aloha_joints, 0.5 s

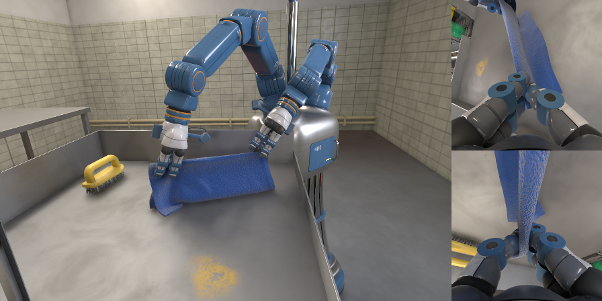R joints 45 36 -32 69 -1 46 -46, 240 -755 1033, -10 -29 -95, 95 -32 0, 0, tips 0 -14 116, 16 6 119, -17 6 119. L joints -59 84 1 44 27 36 -5, 319 -516 1050, -8 -70 -71, -73 53 -43, 0, tips 0 4 116, 17 -5 118, -19 -10 120. Torso joints 253. Camera 812 -989 1275, -77 56 -32, 60 80 -4
[-1.027, 1.475, 0.016, 0.766, 0.467, 0.627, -0.081, 0.00, 0.000, 0.004, 0.116, 0.017, -0.005, 0.118, -0.019, -0.010, 0.120, 0.791, 0.631, -0.555, 1.209, -0.026, 0.803, -0.807, 0.00, 0.000, -0.014, 0.116, 0.016, 0.006, 0.119, -0.017, 0.006, 0.119, 0.253]

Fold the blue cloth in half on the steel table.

[-1.014, 1.476, 0.051, 0.840, 0.491, 0.617, -0.079, 0.00, 0.000, -0.005, 0.110, 0.015, 0.002, 0.114, -0.015, 0.003, 0.115, 0.806, 0.659, -0.546, 1.223, -0.018, 0.760, -0.808, 0.00, 0.000, -0.003, 0.110, 0.015, 0.000, 0.115, -0.016, 0.001, 0.116, 0.253]
